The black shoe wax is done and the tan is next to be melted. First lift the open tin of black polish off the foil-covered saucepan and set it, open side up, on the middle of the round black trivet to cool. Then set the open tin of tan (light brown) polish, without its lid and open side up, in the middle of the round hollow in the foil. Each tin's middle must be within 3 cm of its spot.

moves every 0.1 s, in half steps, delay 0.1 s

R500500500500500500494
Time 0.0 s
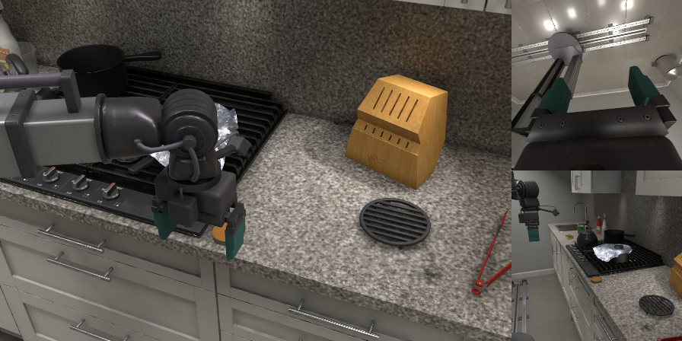C537 R479638394500600500593500463094e454589392

R498500518
R495500545
R490500576
R488500600
R488500610
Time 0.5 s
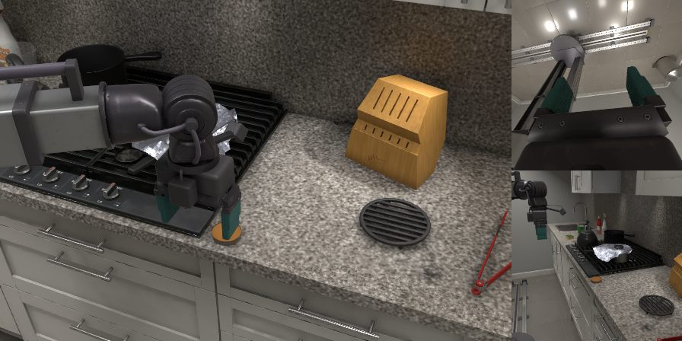C537 R477638409500600500593500463088e453589404

R487500613
R487500613
R487500615
R487500615
R487500615
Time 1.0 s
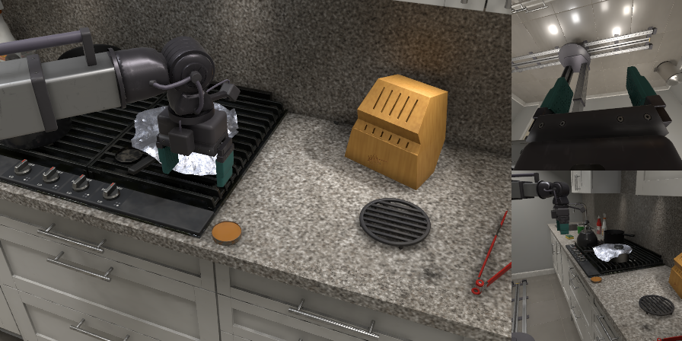C537 R474638436500600499593500462088e451589424

R487500615
R487500615
R487500615
R486500618
R487500615
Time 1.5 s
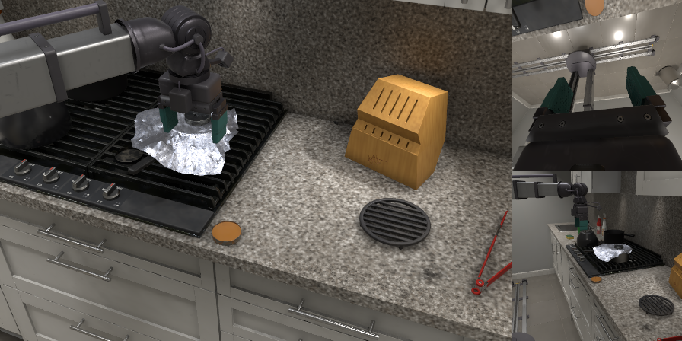C537 R469638470500600499593500462088e449589456

R488500614
R487500615
R488500614
R488500614
R488500614
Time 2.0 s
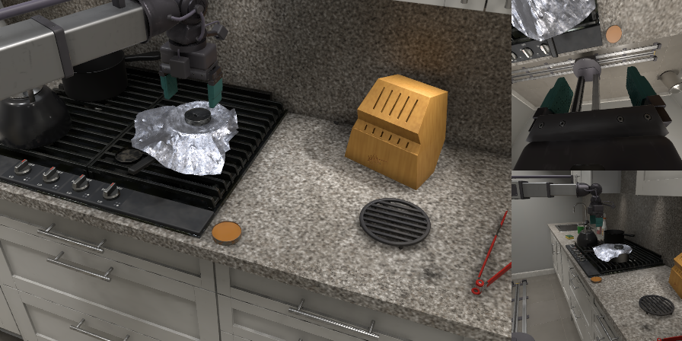C537 R466638498500600499593500462088e448589478

R487500615
R487500613
R486500614
R487500613
R487500613
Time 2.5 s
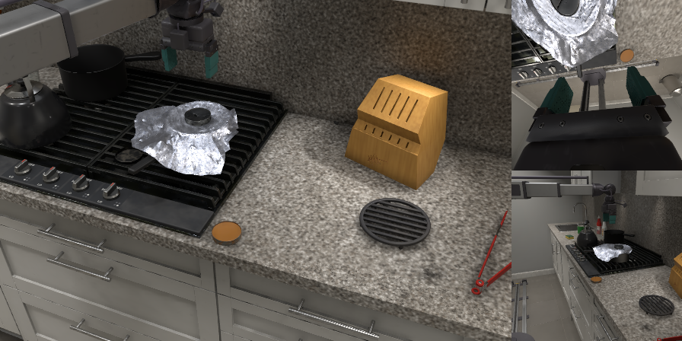C537 R462638529500600499593500462088e447589506

R489500611
R488500597
R490500576
R495500548
R497500527
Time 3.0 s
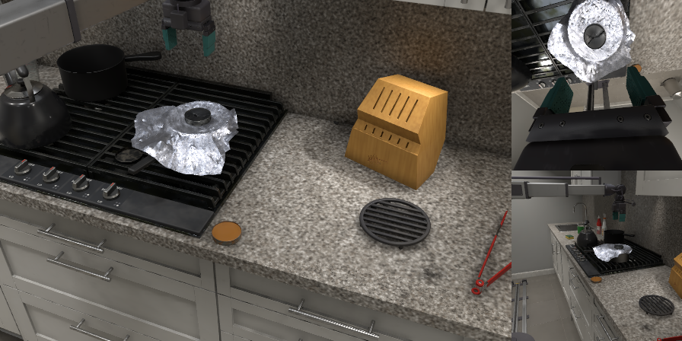C537 R459638554500600500593500462088e446589532

R500500510
hold
R500500500
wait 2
R500504500
R500512500e500512500
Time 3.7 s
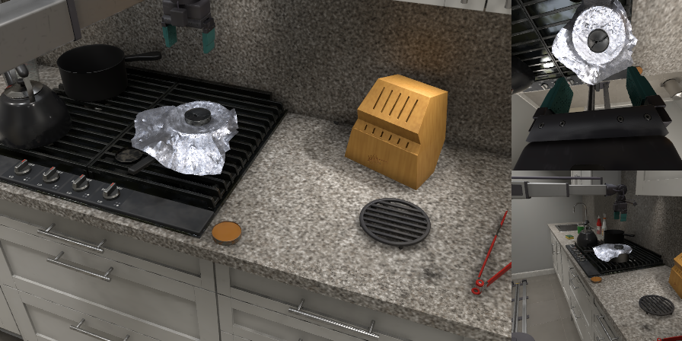C537 R459638556500600500593500463088e445590535

R500524500e500524500
R500536500e500536500
R500548500e500542500
R502556499e500544500
R502556499e500544500
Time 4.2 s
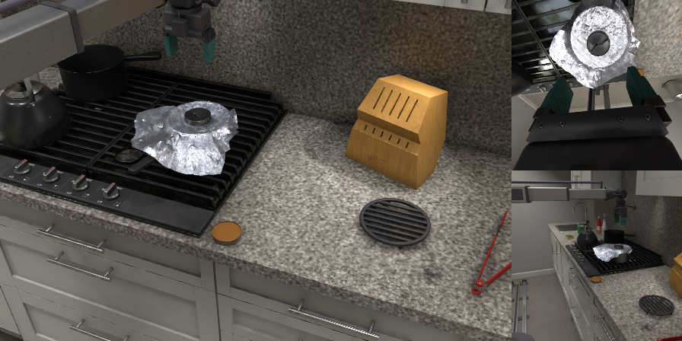C537 R459647556500600500593500463088e445599535

R500558500e500544500
R500558500e500544500
R500558500e500544500
R500556500e500544500
R500558500e500544500
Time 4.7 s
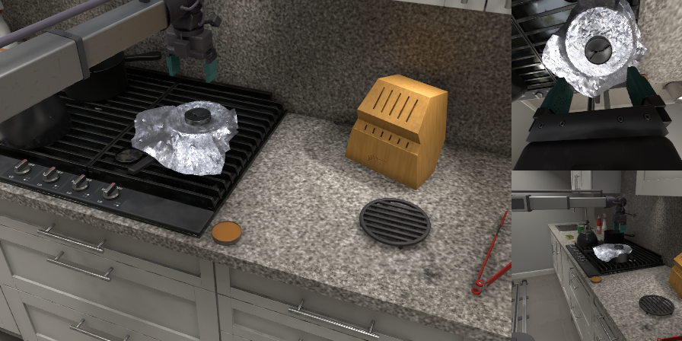C537 R459658556500600500593500463088e445609535

R500558500e500544500
R500558500e500544500
R500556500e500544500
R500556500e500544500
R500558500e500544500
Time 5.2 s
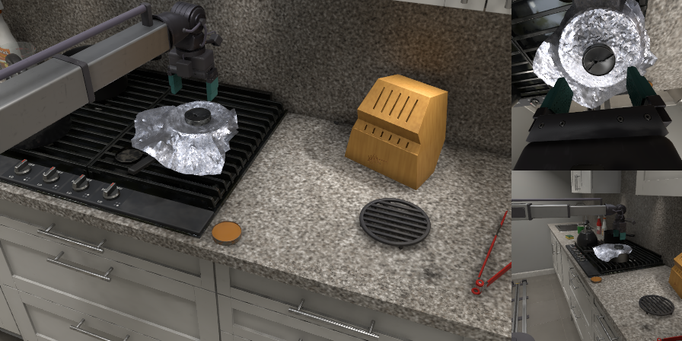C537 R459670556500600500593500463088e445622535

R500554500e500544500
R500544500e500544500
R500530500e500530500
hold
hold
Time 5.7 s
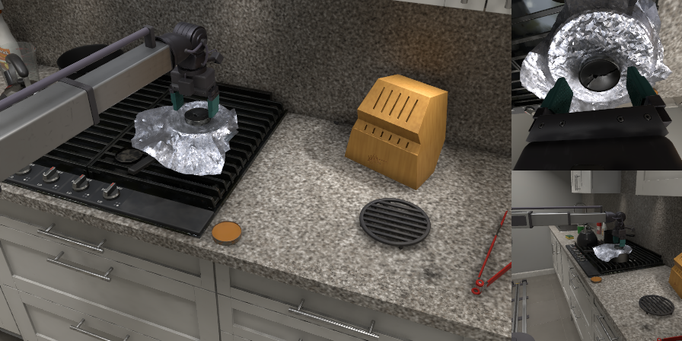C537 R459682556500600500593500463088e445633535

hold
hold
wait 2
R500502500
R500504500
R500506500
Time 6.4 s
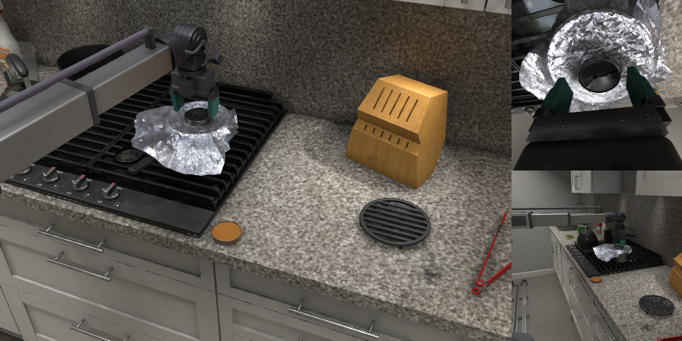C537 R459682556500600500593500463088e445633535

R500508500
R500510500
R500508500
R500508500
R500508500
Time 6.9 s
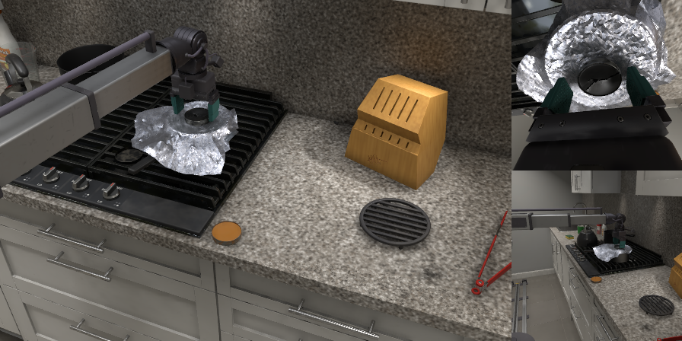C537 R459684556500600500593500463088e445635535

R500506500
R500504500
hold
hold
hold
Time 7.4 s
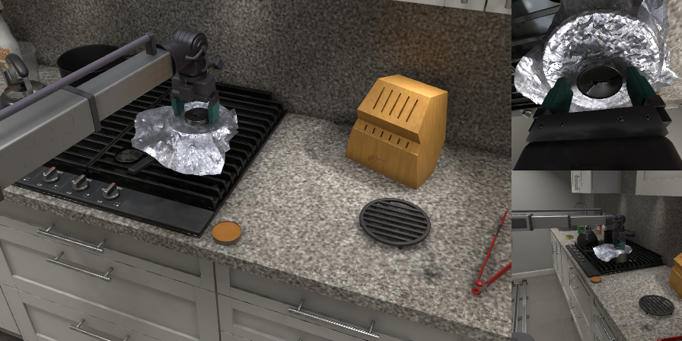C537 R459685556500600500593500463088e445636535

R502500499500500500474
R502500496
R504500495
hold
hold
R500500500
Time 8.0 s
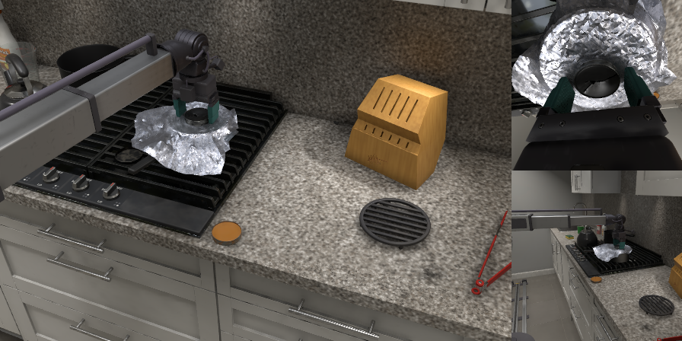C537 R459685555500600500593500463077e446636534

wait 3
R500500500500500500494
hold
hold
R500494500
R500482500e500482500
R500466500e500468500
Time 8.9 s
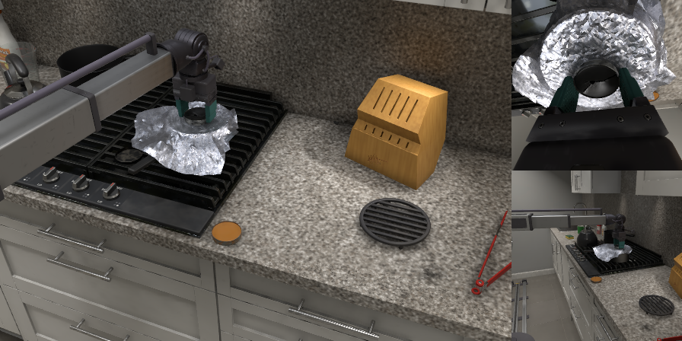C537 R459684555500600500593500463067e446636534

R500458500e500458500
R500462500e500462500
R500476500e500476500
hold
hold
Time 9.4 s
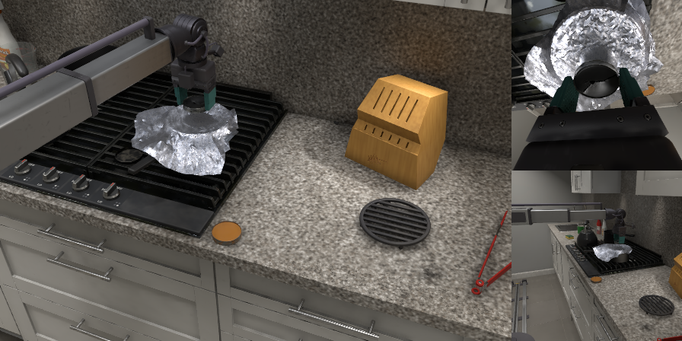C537 R459676555500600500593500463067e446627534

hold
hold
hold
B500493500
B500482500
B500469500
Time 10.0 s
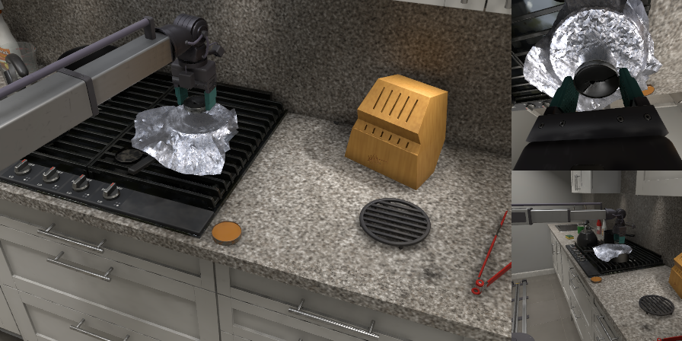C537 R460676555500600500593500463067e447627534

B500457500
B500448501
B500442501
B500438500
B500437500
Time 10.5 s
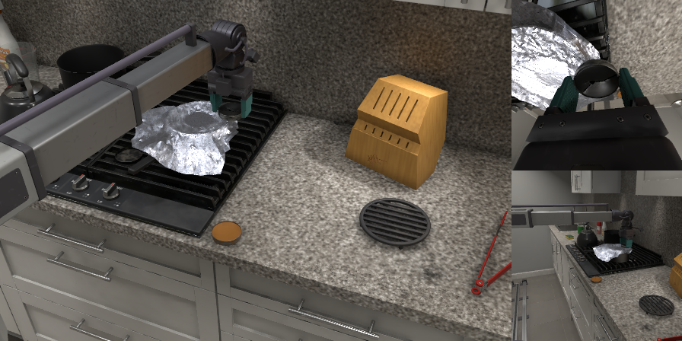C537 R485676545500600500593500463067e469627525

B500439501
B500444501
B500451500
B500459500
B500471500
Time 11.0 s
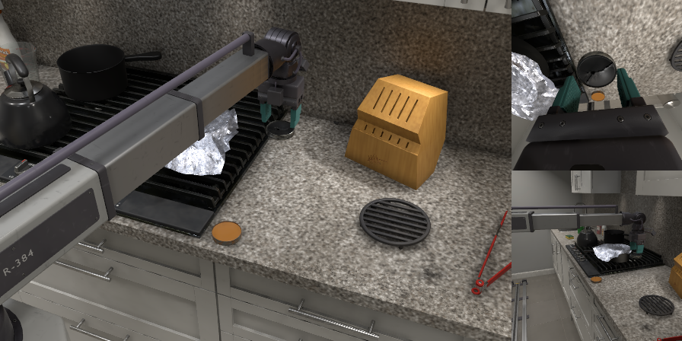C537 R514676533500600500593500463061e498627513

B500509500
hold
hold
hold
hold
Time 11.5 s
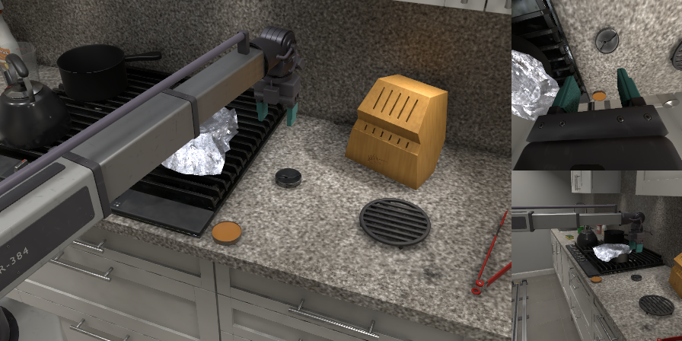C537 R511676535501600500593499463061e499627513

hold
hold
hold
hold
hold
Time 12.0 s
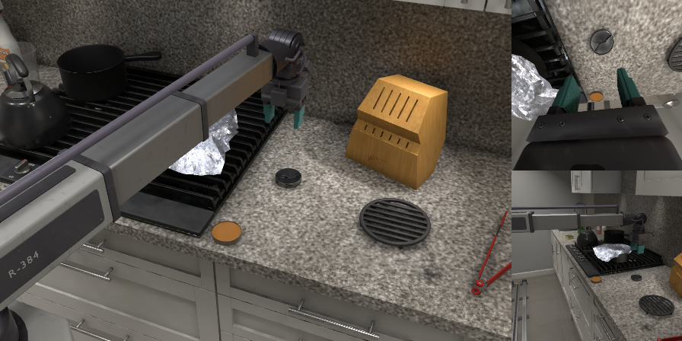C537 R514676534500600500593500463061e500627513

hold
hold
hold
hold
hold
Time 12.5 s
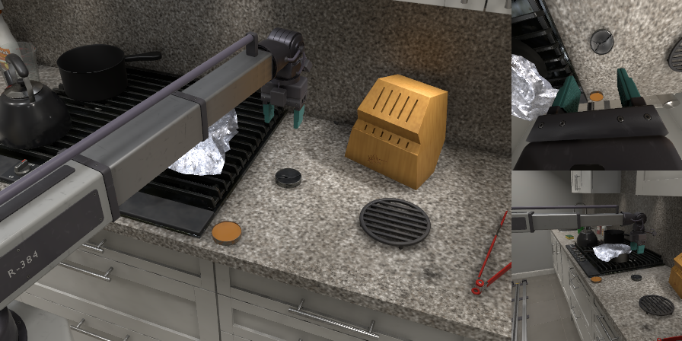C537 R513676534500600500593500463061e500627513

R512500496500500500533
R521500492
R517500493
R509500496
hold
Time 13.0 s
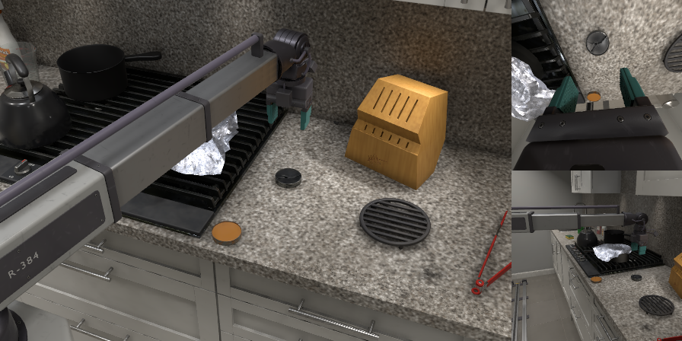C537 R516676532500600500593500463073e503627512

hold
hold
hold
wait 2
R500504500
R500512500e500512500
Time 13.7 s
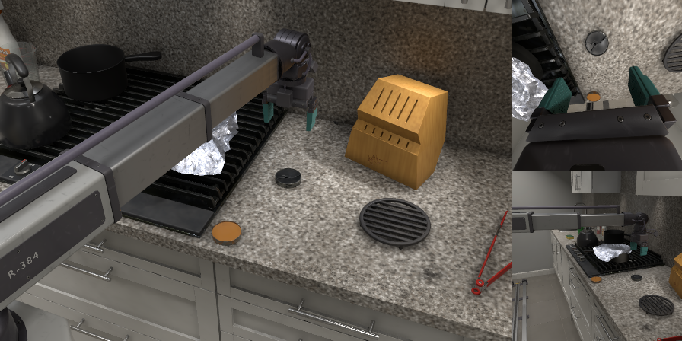C537 R517676532500600500593500463094e503627512

R500524500e500524500
R500538500e500536500
R500550500e500544500
R500560500e500546500
R500558500e500544500
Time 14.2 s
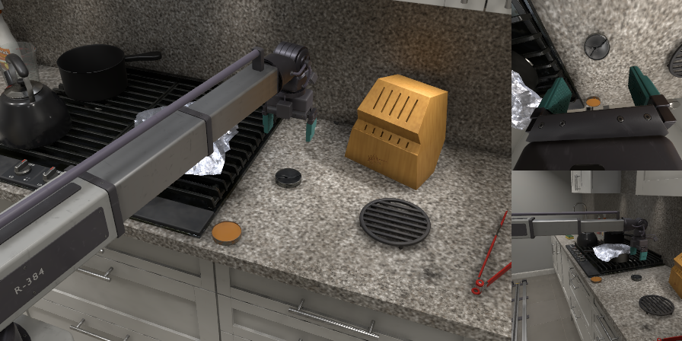C537 R517686532500600500593500463094e503637511

R500556500e500544500
R501558502e500544500
R500556500e500544500
R500556500e500544500
R500556500e500544500
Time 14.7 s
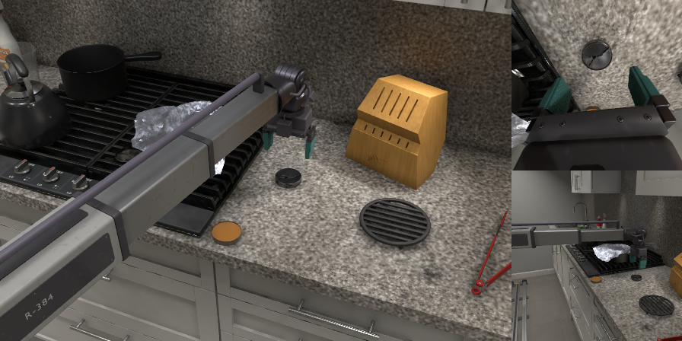C537 R517697532500600500593500463094e503647512

R500558500e500544500
R500556500e500544500
R500556500e500544500
R500552500e500544500
R500540500e500540500
